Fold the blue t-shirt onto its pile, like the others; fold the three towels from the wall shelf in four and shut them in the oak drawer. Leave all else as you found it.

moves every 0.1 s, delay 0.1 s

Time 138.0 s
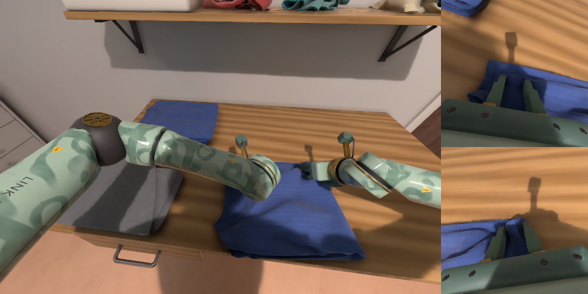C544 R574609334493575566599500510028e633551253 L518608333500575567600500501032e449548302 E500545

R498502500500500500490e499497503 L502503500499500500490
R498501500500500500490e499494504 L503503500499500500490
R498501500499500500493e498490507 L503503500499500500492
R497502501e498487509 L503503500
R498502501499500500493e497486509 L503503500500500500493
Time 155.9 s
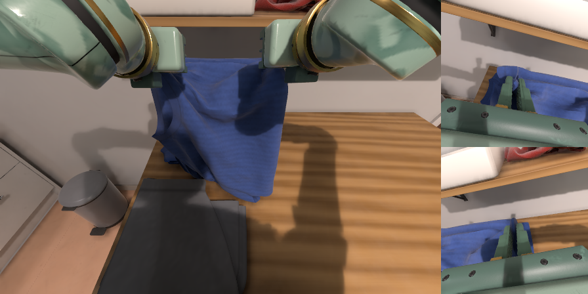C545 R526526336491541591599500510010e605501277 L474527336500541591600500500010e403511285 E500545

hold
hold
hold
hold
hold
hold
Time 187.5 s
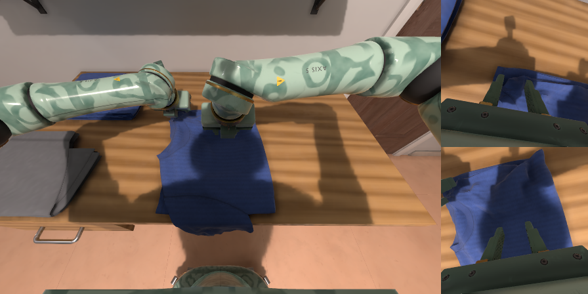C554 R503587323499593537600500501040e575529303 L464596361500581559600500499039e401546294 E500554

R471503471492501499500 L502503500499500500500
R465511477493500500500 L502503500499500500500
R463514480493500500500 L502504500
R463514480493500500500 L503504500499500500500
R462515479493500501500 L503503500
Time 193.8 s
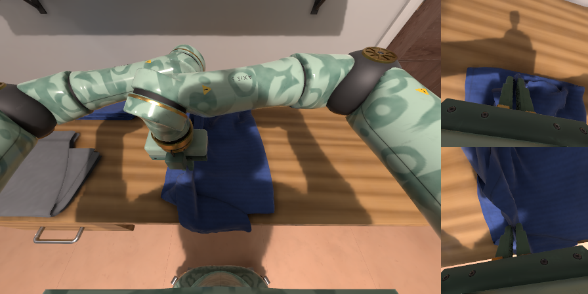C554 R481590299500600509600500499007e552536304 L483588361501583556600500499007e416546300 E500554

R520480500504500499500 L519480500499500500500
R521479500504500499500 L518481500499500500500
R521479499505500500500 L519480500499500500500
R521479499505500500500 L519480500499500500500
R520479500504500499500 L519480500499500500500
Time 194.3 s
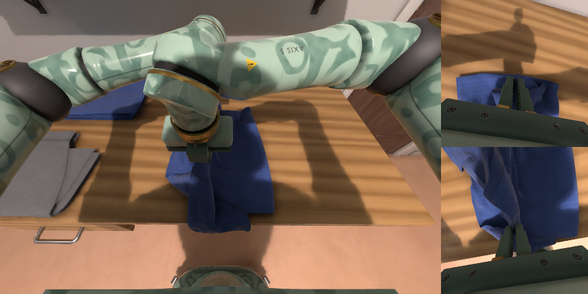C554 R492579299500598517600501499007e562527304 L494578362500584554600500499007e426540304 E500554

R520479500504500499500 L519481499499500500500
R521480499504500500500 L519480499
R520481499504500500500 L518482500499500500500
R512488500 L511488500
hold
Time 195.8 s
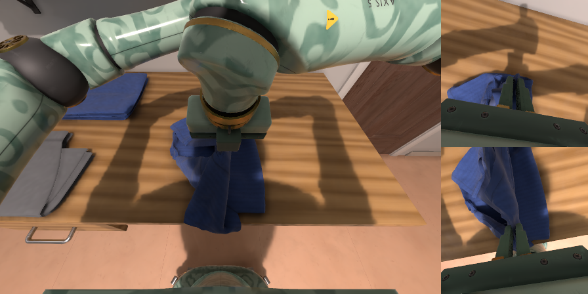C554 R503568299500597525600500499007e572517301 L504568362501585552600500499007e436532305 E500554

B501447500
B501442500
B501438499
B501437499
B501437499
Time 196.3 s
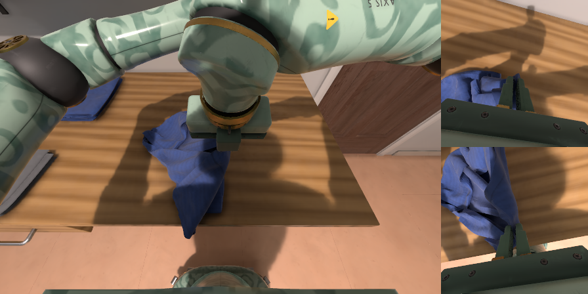C554 R503568299500597525600500499007e570517301 L504568362500585552600500499007e434532305 E500554

B500441499
B500445499
B501452500
B501459500
B501470499
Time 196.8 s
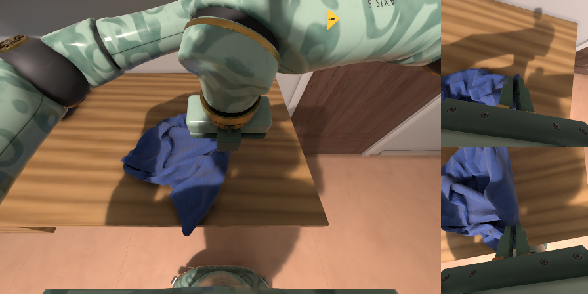C554 R503568299500597525600500499007e571517301 L503568362500585552600500499007e435532305 E500554

B500480499
hold
hold
hold
hold
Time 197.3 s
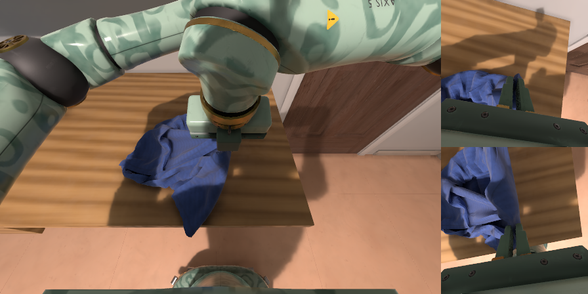C554 R503568299500597525600500499007e574518301 L503568362500585552600500499007e438532305 E500554

hold
hold
hold
hold
hold
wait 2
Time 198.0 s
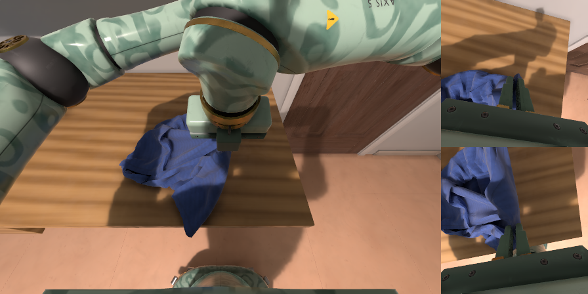C554 R503568299500597525600500499007e574517301 L503568362500585552600500499007e438532305 E500554

B500497500
B500485500
B501470500
B501459500
B501455500
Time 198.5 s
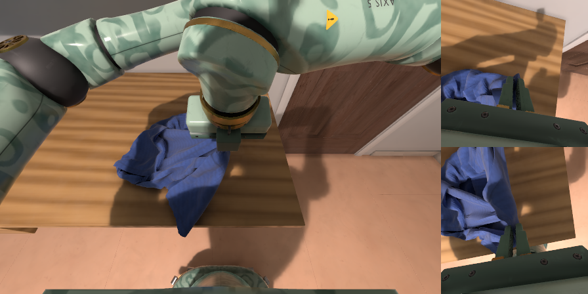C554 R503568299500597525600500499007e572517301 L504568362501585552600500499007e436532305 E500554

B501460501
B501472501
B501488500
hold
hold
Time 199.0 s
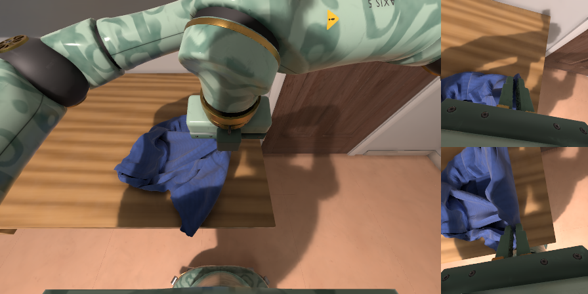C554 R503568299500597525600500499007e573517301 L503568362500585552600500499007e437532305 E500554

hold
hold
hold
hold
hold
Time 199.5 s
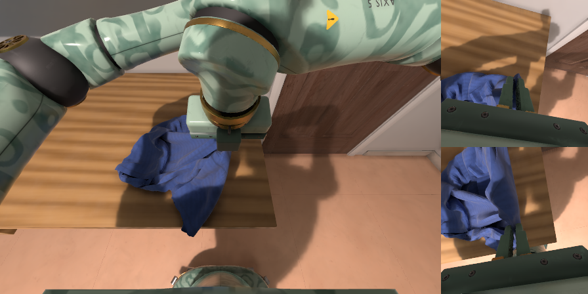C554 R503568299500597525600500499007e574517301 L503568362500585552600500499007e438532305 E500554

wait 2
R504512498 L504511498
R509524496 L509523496
R511528496 L511529496
R510527496 L510528496
R510528495 L510528495
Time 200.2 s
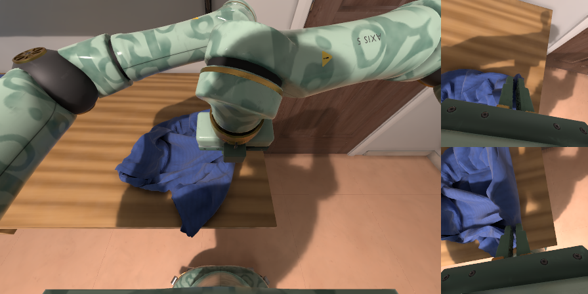C554 R506577298500597525600500499007e576523302 L506576361500585552600500499007e440537305 E500554

R511528496 L510527496
R511528496500499500500 L510528496
R510527496 L510528496
R509527497 L509527497501499500500
R508526499 L507525499
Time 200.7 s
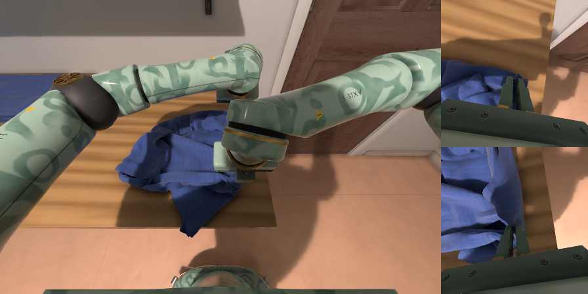C554 R512592296500597524600500500007e581533302 L512592359500585552600500499007e444546304 E500554

R507525499 L507525499
R506523499500500500507 L506523499500500500507
R504514500 L504514499
R502505500
L500500500500501499497
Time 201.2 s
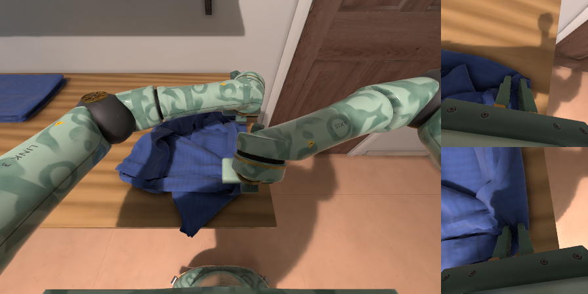C554 R515605296500597524600500500014e584540301 L515604359499585553600500501015e449552303 E500554

R500499499501500500515 L500500500500501499514
L501500500500500500500
R501499500
hold
R500500499500500500515 L500499499500500500515
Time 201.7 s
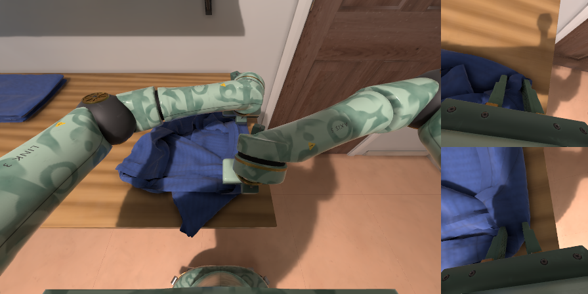C554 R516605296500597525600500500029e585540301 L516604359500585553600500500029e449553303 E500554

R500500499
R501497499 L501497499
R502486500 L502486498
R503474500 L503474496
R503468499 L503468495
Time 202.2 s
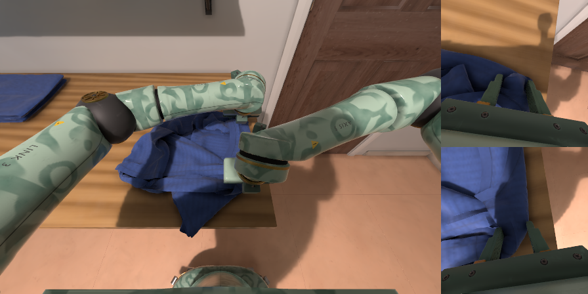C554 R516602295500597525600500500044e585539300 L516602358500585553600500500044e449551303 E500554

R503469499 L503469495
R502481499 L502481497
hold
L500499500
hold
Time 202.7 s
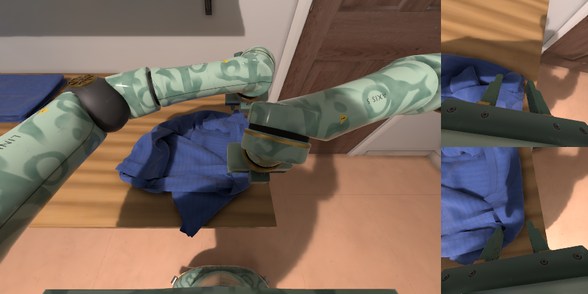C554 R517591296500597525600500500044e587531300 L517590357500585553600500500044e449545304 E500554

hold
hold
hold
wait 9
R510495503 L483490495
R519491507 L465480490501500500500
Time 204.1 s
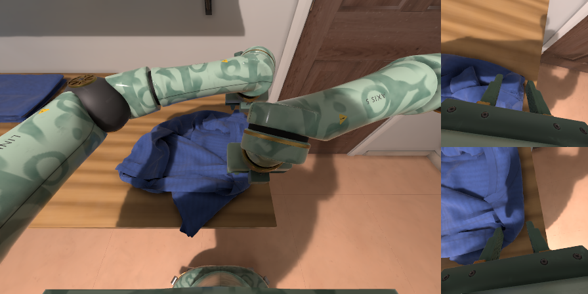C554 R517591296500597525600500500044e587531300 L517590357500585553600500500044e449545304 E500554

R522490507 L458476488
R523491507 L458477487501500500500e456483498
R524491508 L458476488
R523490508 L458476488501499501500
R522490507 L458477488
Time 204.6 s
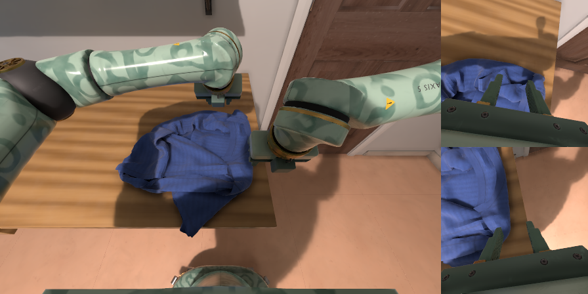C554 R529587300499597525600501500044e601529293 L497579351501584555600499499044e426538304 E500554

R523490507500500499500 L458476488501500500500
R523490507 L458476488
R522491507 L458478488
R521493507 L457484487
R519495507 L455491486
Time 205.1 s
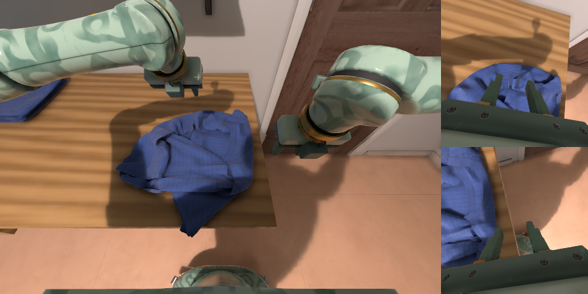C554 R541582304500597525600500500044e614527283 L474566345501583556600499500044e405531296 E500554

R518496506 L454494486498500501500
R518496506 L455495486497500500500
R518496506 L456494486497499500500
R518496506 L456495486
R518496506 L455495487498500500500
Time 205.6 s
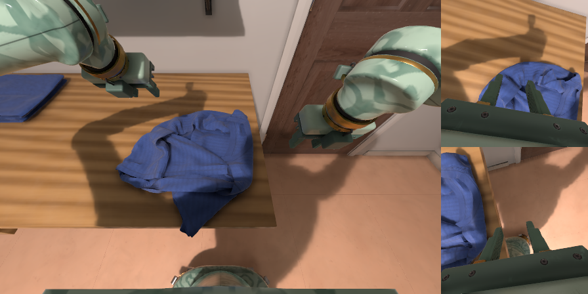C554 R551579308500597525600500500044e621527275 L450563338500584554600499500044e384531282 E500554

R518496506 L455495487498500500500
R518497506 L455495486497500501500
R518497506 L456495486
R518496506 L457494487498500500500
R518495506 L456494487498500500500
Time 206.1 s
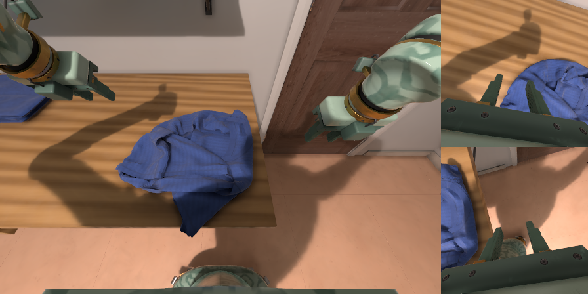C554 R561578311500597525600500500044e627528267 L426560331500586551600500500044e370533262 E500554

R518496506 L456495486498500500500
R517497506 L459495487498499500500
R510498503 L475497492
hold
hold
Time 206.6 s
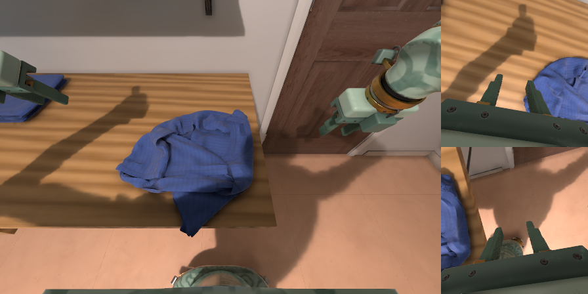C554 R570576315500597525600500500044e630528261 L405558324501588548600499500044e363534244 E500554

hold
L500499500 B499500500
B490500500
B476499500
B462499499
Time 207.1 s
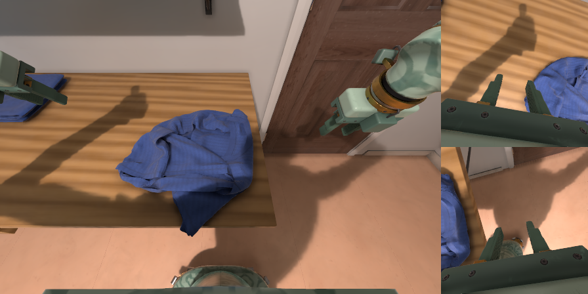C554 R570576314500597525600500500044e630528260 L405558324500588548600500500044e363534243 E500554

B454499499
B454499500
B463499500
B479499500
hold
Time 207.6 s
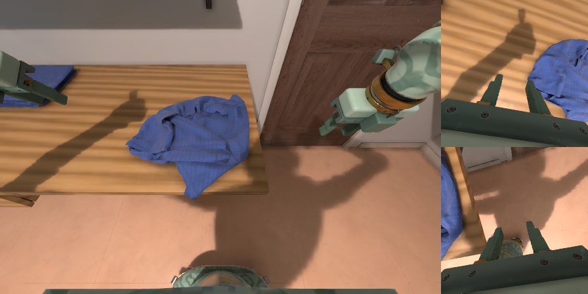C554 R570576315500597525600500500044e630529262 L405558325500587549600500500044e363534245 E500554

hold
R500500501
hold
hold
hold
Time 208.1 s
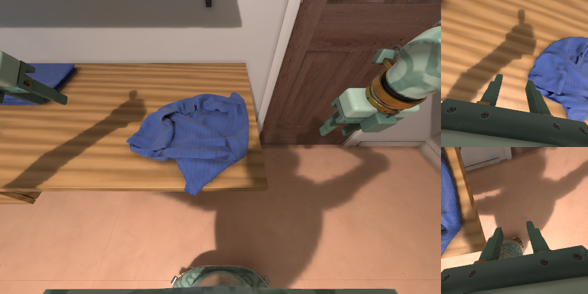C554 R570576315500597525600500500044e630528261 L405558325500588548600500500044e363534244 E500554

hold
hold
R490501497499500500500 L517502510501500500500
R479502496499500500497 L535506521503500500503
R475503497498500500500 L541508526503500500500
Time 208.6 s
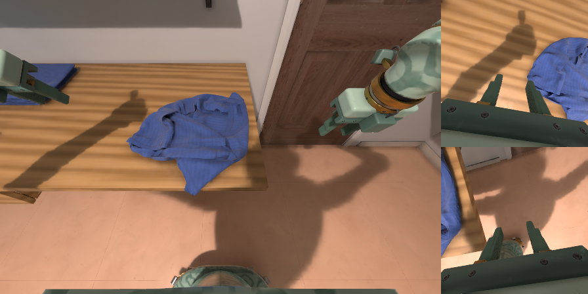C554 R568576314500597525600500500044e630528263 L408558327500587549600500500044e364534247 E500554

R475503495 L541507525503500500500
R475502494499500500500 L541506524504500500500
R475503495498500501500 L542506524504500500500
R475503496498500501500 L541506525504500500500
R476502495498500500500 L541506525504501500500
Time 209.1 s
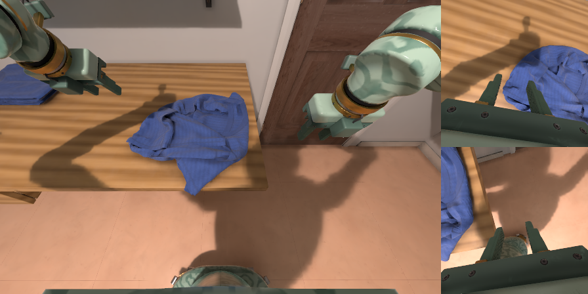C554 R555578312500598521600500500041e622527274 L430562340500584554600500501047e374535270 E500554

R475502494 L541506525504501500503
R475503495499500501497 L540507525504500500500e532501532
R475503496498500501500 L541507525504500500500
R476502495 L541506525504500500500
R476502495498499500500 L540506524504500500500
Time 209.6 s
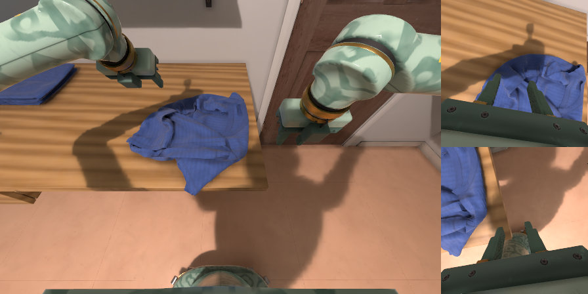C554 R541580309500598518600500500038e612527285 L453566354500581559600500500050e391537288 E500554

R475503495 L541506524504500500503
R475503495498500500500 L541506525504500500500
R475503495 L540507525504501500500
R474506496499500501500 L538511522
R472510496499500501500 L536515518
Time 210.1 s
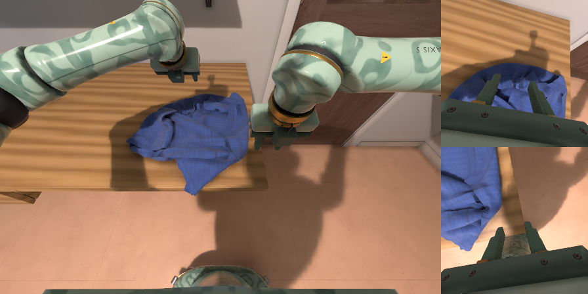C554 R527582307501599515600499500038e599528294 L475570368499577564600500500053e412540300 E500554

R471512496 L536517517501500499500
R470512496499500500500 L536517518502500499500
R471512496498500500500 L536517518
R471513496 L536517517
R471512497499500501500 L536517517501500500500
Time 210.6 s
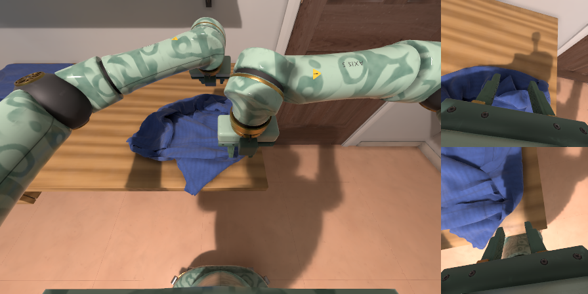C554 R512588305501599512600499500038e584532301 L495580378500576565600500500053e434545304 E500554

R471512496499500501500 L536518517
R472511496499500501500 L534517517502500500500
R473513497 L533517517
R483523498 L521521511
R494533499 L507525503
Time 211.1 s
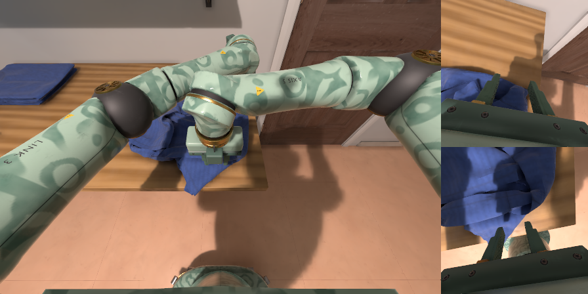C554 R496595304500599510600500500038e568537304 L514590388500576565600500501053e463547301 E500554

R499525500 L499519501
R500508499500500500500
R501500498500499500497
R500499499500499500509
hold
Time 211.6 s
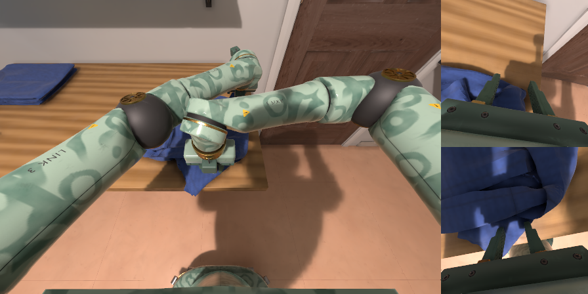C554 R495605303500599510600500500035e566543304 L516597389500575566600500500053e468549299 E500554

hold
hold
hold
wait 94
R500501499503494501500 L501503498
R500502498505487502500 L502506497
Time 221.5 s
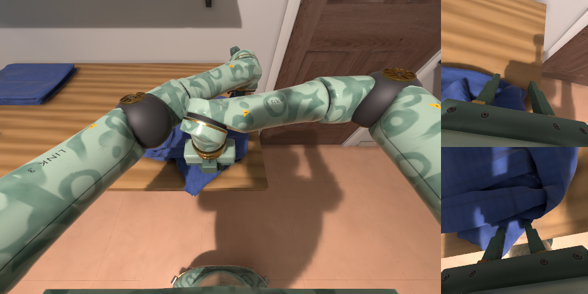C554 R494605304500599511600500502037e566543304 L516597389500575566600500500053e468550298 E500554

R500503498506484502500 L503508497
R499503498507484502500 L503507497
R498503498507485502500 L503507497
R498503498506485502500 L503507497
R499502498506484502500 L502507497
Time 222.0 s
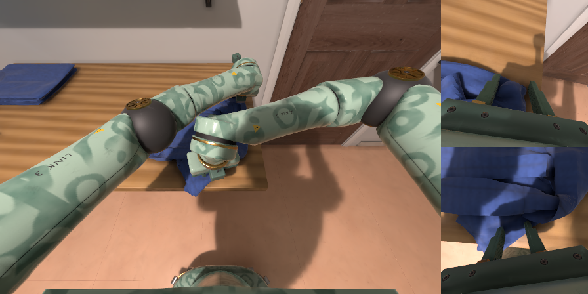C554 R494607303491597521595502530037e569542304 L517602387500575566600500500053e469552298 E500554

R499503498507484502500 L502507497
R498503498507485502500 L503507497
R499503498506486501500 L503507497
R500502498503491501500
R500502498501497500500 L500501499
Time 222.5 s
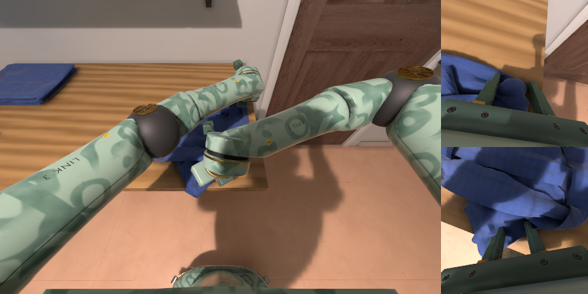C554 R493608302481594528583500556037e572542304 L519606386500575566600500500053e471554296 E500554

R500502499
hold
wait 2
R500502499500500499492 L500500499500500500490
L500500499500500500490
L500500500
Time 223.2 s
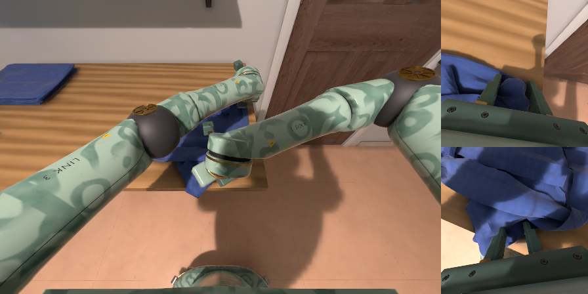C554 R493608302480594529582500557029e573542304 L519606386499575566600501500043e471554296 E500554

hold
L501500500500500499503
L500500500
hold
R501502499499500499503
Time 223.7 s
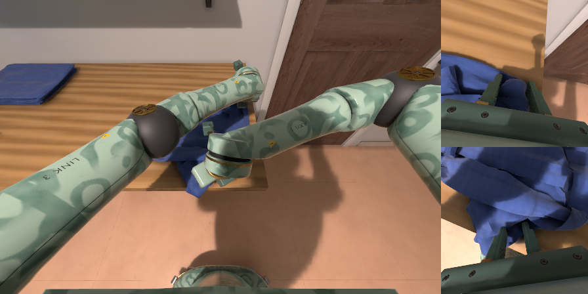C554 R493608302480594529582500557029e573542304 L519606386500575566600500500046e471554297 E500554

R501502499499500499494 L500500500499500500490
R501502500500501499490
R500502500500501499490 L500500499500500500500
R500502500500500499503
hold
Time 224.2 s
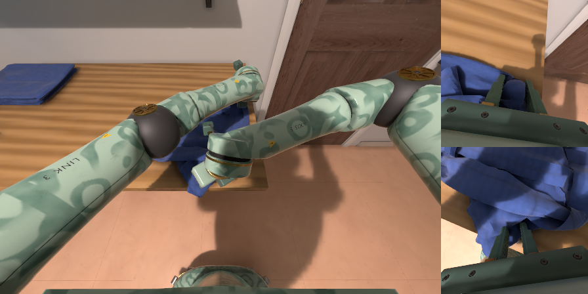C554 R493608302480594529582500557025e573542304 L519606386500575566600500500036e471554296 E500554

hold
R501502499499501499490 L500500500500500500490
R501502499499501499490
R500502500500501500497
R500502500500500500503
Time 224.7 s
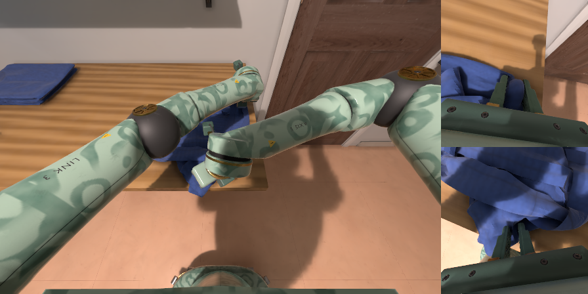C554 R493608302480594528582500557016e573542304 L519606386499575566600500500027e471554296 E500554

hold
hold
R500502500500501499492 L500500500500500500490
L501500500500500500490
hold
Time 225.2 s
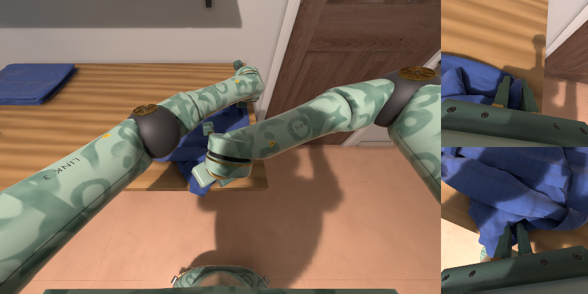C554 R493608302480594529582500557011e573542304 L519606386499575566600501500018e471554296 E500554

R501502500499500499500
hold
hold
R501502500499501498496 L500500499500500499491
Le496497503
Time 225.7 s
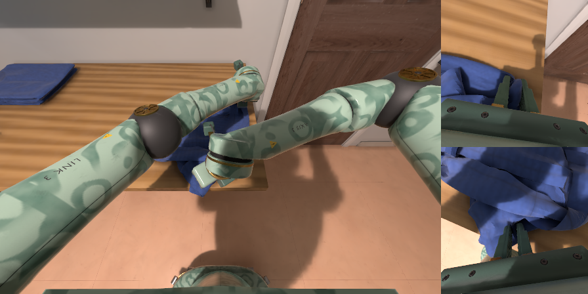C554 R493608302479593529582501557011e574542304 L519606386500575566600500500011e472554296 E500554

hold
hold
R500502500500500500503
R500502500500500500495 L499500500500500500494
L499500500500500500494
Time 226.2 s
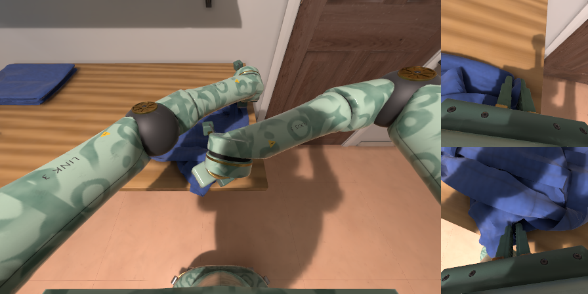C554 R493608302480594529582500557007e573542304 L519606386500575566600500500007e471553297 E500554

hold
hold
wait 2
R501498498 L498497500
R503487496 L494488500501500500500
R504477495 L490479499503500500500
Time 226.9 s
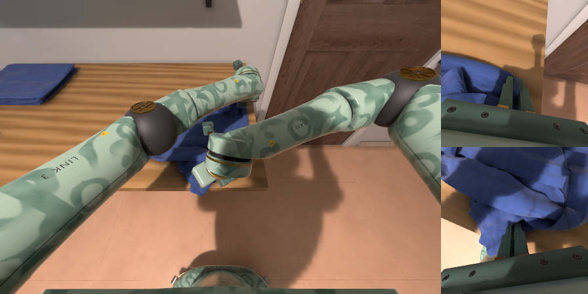C554 R493607302480594529582500557004e573542304 L518605386500575566600500500007e470553297 E500554

R503473494 L488474498504500500500
R503473493 L488474498504500500500
R504473493 L489476498503500500500
R504478494 L491480499503500500500
R502488497 L495489499
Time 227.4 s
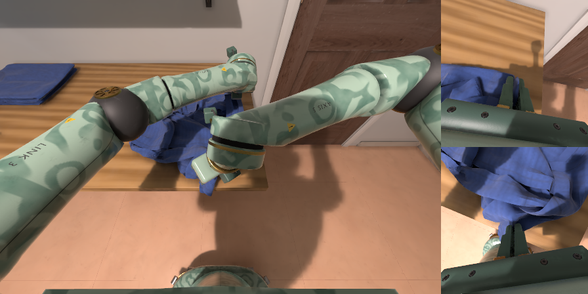C554 R495594299480594529582500557004e575533303 L513593385500571571600500500007e455549302 E500554

hold
hold
L500499500
hold
hold
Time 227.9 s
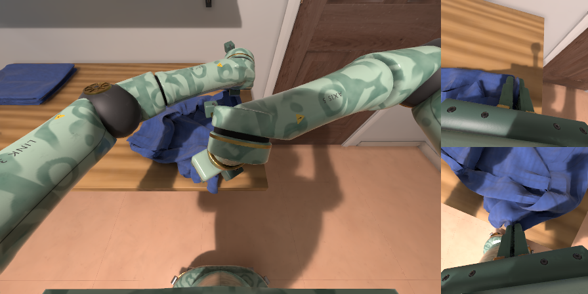C554 R496591298480594528582500557004e576531303 L511590385500570572600500500007e453548303 E500554

R499500499
hold
R500500499
hold
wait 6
R503478497501498501500 L499478499503500500500
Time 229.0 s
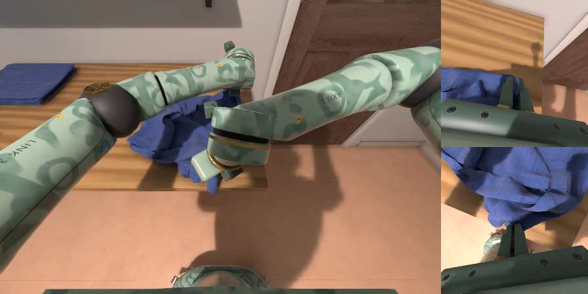C554 R496591298480594528582500557004e576531303 L511590385500570572600500500007e453548303 E500554

R505457495503496502500e511471494 L498457499506500500500
R506449493503496502500 L498448498507500500500
R506450493503496502500 L499450498506500501500
R507450494503496503500 L499450499506500500500e494476502
R507451494503496503500 L499450498507500500500e494476501
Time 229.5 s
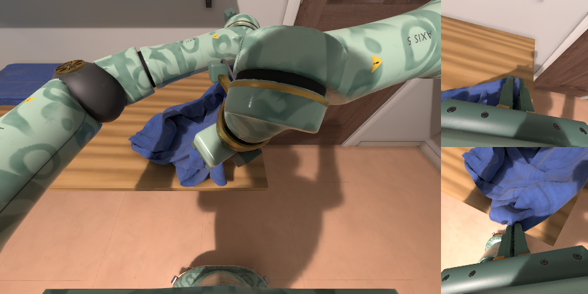C554 R499568296474591532578500562004e581519300 L511568385500562578600500500007e449540304 E500554

R506450494503495503500 L498449498507500500500e495477500
R506450494503495503500 L498449499507500500500
R506450494503496502500 L498450499507500500500
R506450494504496502500 L498450499507500500500
R506450494504495503500 L498449498507500500500
